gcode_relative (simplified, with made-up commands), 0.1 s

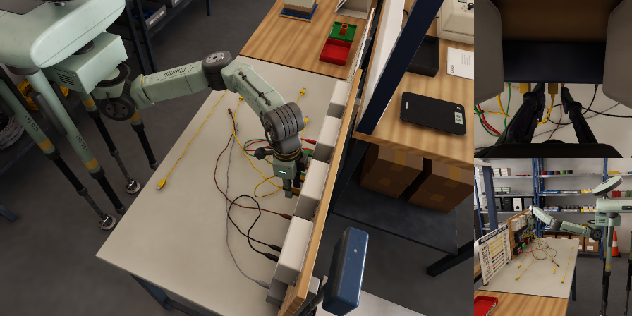R 855 -94 972, 20 1 -98, 2 -100 0, 28. Base. Camera 882 -548 1664, -23 56 -79, 92 38 0

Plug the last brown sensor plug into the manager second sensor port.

G91 G1 X-6.4 Y0.7 Z6.0 A0.0 B0.0 C1.5 S28.0
